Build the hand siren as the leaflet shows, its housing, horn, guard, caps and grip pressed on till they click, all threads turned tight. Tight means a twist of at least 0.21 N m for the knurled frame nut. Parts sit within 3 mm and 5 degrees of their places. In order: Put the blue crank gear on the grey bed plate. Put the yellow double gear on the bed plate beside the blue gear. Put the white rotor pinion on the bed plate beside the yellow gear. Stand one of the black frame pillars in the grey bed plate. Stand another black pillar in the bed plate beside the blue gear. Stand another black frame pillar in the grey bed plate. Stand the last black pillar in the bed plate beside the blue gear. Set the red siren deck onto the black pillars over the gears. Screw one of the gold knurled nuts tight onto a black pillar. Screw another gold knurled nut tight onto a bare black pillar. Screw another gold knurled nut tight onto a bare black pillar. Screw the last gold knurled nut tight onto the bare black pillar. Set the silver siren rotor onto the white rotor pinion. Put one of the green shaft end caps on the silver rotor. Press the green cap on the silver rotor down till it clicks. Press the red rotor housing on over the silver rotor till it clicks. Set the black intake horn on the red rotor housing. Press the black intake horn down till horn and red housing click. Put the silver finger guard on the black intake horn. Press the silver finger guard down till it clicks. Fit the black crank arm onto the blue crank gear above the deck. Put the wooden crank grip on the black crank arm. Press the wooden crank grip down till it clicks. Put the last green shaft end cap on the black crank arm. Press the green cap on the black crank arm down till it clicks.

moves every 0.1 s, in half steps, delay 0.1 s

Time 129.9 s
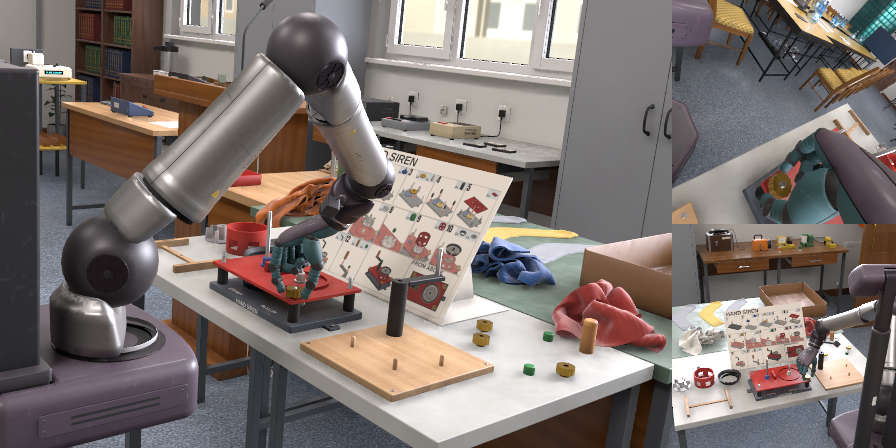C513 R489603575500600500407500537019t521523624i515572625m506543574r490540566l479539559e490504499

Rt494499500
hold
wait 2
R500500498t499504500i500496500
R500502498500504500500
R500502498500516500500t500504500
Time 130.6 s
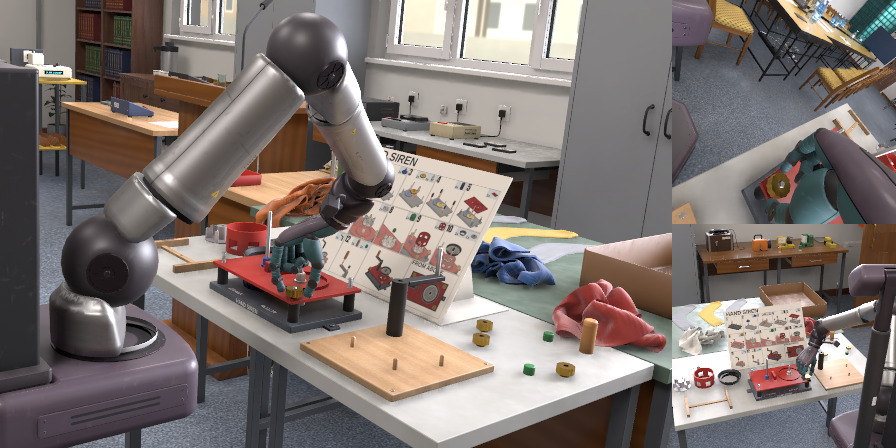C513 R489603575500600500407500537018t515524624i515570625m506543574r490540566l479539559e490504499

R500500498500532500500t500504500i500496500
R500498498500544500500
R498498498500548500500t500499500i500501500
R498500498500550500500t503519494i503481494m500500499r500500499l500500499
R500498498502550500500t506538483i507463483m500500497r500500497l501500497
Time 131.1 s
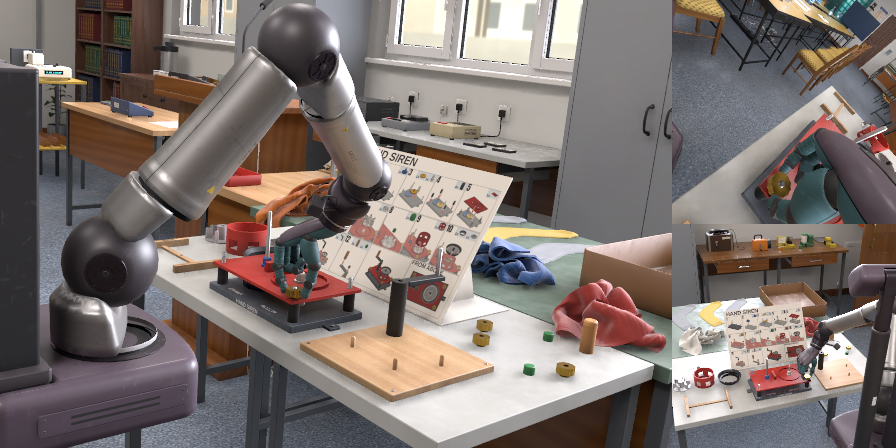C513 R489604575500600499420500560014t514526624i515568625m506543574r490540566l479539559e485500496

R500498498502550500500t508550471i509454471
R500498498500548500500t508548472i509456472m500500497r500500497
R500498498500548498500t509548472i510455472m500500497r500500497l500500498
R498498500500548498500i509454472m500500497l500500498
R498498500500550498500m500500497r500500497l500501498
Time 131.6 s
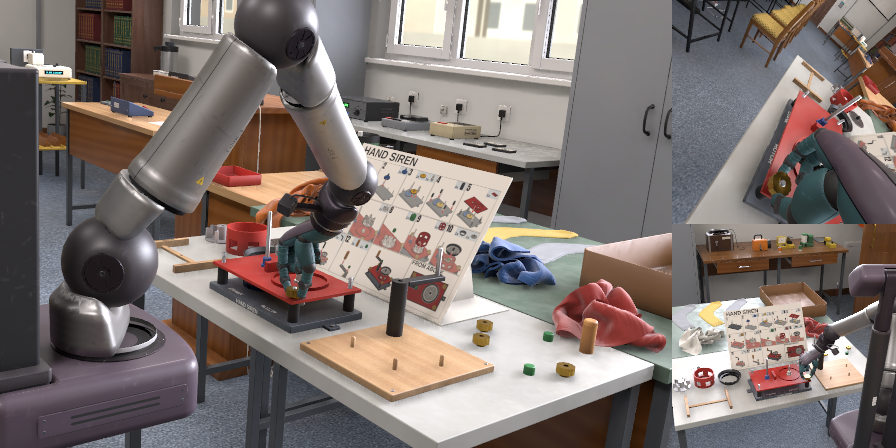C513 R490604575500600499447501585008t511531623i516565624m507544569r490540561l479539556e478495492

R500496500500550500500
R500496500500550500500t515546472m500500497r500501497l500501498
R500498500502548500500
R502498500502548498500t519546473m500500497l500501498
R502496500500550498500m500501498r499501499l500501498
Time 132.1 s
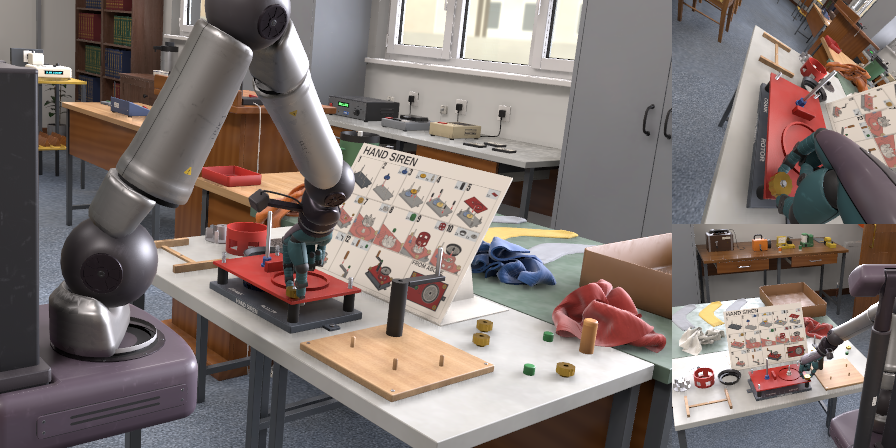C513 R489604575499600500481500598007t505532622i517565624m507544565r490541558l479541553e470491491

R502496500500550498500
R502496500500548498500t521545472m500501499r500501499
R502496500500540498500
R502496500500530498500t522545471i508455472r500501499
R502496500500522500500
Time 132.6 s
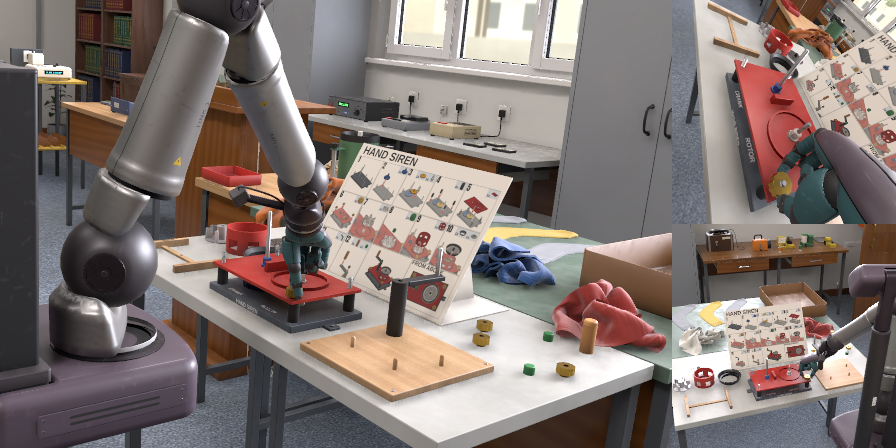C513 R489604575500600500514500599007t505533622i518565624m507545563r490542556l478541551e461488494

R502496498500518500500t523546471r499501499
R502496498500518500500
R502496498500518498500
R502496498500518498500
R502498498500518498500
